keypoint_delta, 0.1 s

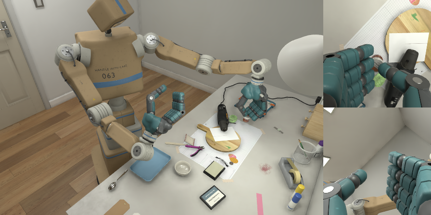R 35 475 744, 42 -73 54, 88 48 -4, 43, tips 0 -36 180, 43 33 184, 14 33 184, -14 33 184, -43 33 184. L 477 715 927, -4 99 -10, -99 -5 -11, 7, tips 0 16 177, 43 -17 182, 14 -17 182, -14 -17 182, -43 -17 182. Camera 1605, 0 59 81, 100 0 0

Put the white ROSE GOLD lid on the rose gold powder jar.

R500500500496498500504502500t500499500i500500500m500500500r500500500l500500500 L470474497496496478481498478t500481491i500509497m500509497r500509497l500508497
